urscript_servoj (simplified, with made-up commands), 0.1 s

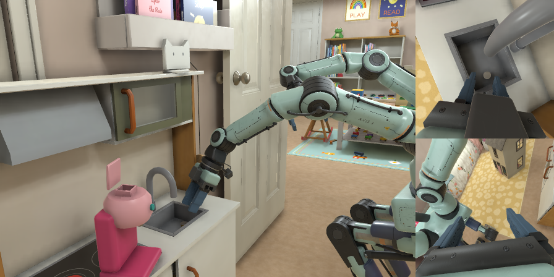R joints -35 44 4 61 22 92 94, 281 177 254, -65 44 -62, 72 63 -30, 94. L joints 41 39 25 68 112 -42 -98, 462 558 28, 23 44 -87, 94 -34 8, 40. Torso joints 24. Camera -236 1169 464, 69 -68 -24, -71 -71 -2
right: servoj([-0.6053, 0.7698, 0.0725, 1.0715, 0.3821, 1.6090, 1.6443])
right: rq_move(0)
left: servoj([0.7173, 0.6857, 0.4358, 1.1943, 1.9584, -0.7290, -1.7081])
left: rq_move(145)
set_torso([0.024])

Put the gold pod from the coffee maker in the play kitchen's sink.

left: servoj([0.7018, 0.5824, 0.4578, 1.2788, 1.9817, -0.7771, -1.6863])
left: rq_move(78)
